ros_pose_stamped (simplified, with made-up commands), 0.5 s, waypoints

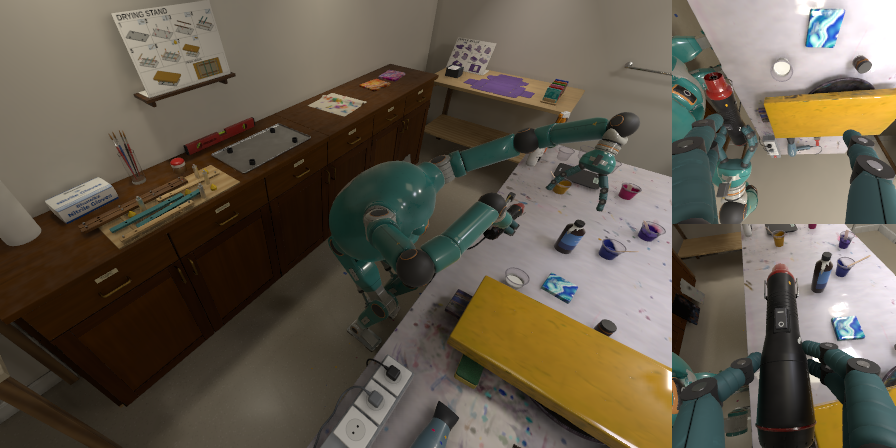R 413 19 279, 10 69 -71, 99 -15 0, 41, tips 0 -31 145, 12 26 146, -12 28 146. L 563 167 385, -6 -50 -86, 99 -14 1, 126, tips 0 75 145, 12 -74 147, -12 -74 147. Base. Camera 503 -957 1007, -47 57 -67, 77 64 0
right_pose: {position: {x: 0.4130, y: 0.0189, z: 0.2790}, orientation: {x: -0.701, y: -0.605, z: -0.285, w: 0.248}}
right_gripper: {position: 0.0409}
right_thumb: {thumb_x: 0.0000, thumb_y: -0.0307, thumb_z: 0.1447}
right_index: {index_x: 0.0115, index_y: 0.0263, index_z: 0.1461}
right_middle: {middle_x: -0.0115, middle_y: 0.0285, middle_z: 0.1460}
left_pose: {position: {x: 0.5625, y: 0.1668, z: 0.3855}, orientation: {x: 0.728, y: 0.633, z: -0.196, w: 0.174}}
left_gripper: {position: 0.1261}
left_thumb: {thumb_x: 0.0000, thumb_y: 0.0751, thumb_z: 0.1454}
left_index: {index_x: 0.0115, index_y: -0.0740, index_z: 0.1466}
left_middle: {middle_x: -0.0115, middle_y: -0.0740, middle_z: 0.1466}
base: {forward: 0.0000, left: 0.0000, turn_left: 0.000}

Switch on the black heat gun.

right_pose: {position: {x: 0.4125, y: 0.0183, z: 0.2801}, orientation: {x: -0.701, y: -0.605, z: -0.286, w: 0.249}}
right_gripper: {position: 0.0261}
right_thumb: {thumb_x: 0.0000, thumb_y: -0.0037, thumb_z: 0.1353}
right_index: {index_x: 0.0115, index_y: 0.0059, index_z: 0.1394}
right_middle: {middle_x: -0.0115, middle_y: 0.0067, middle_z: 0.1391}
left_pose: {position: {x: 0.5619, y: 0.1664, z: 0.3859}, orientation: {x: 0.729, y: 0.633, z: -0.196, w: 0.174}}
base: {forward: 0.0632, left: -0.0737, turn_left: 0.000}
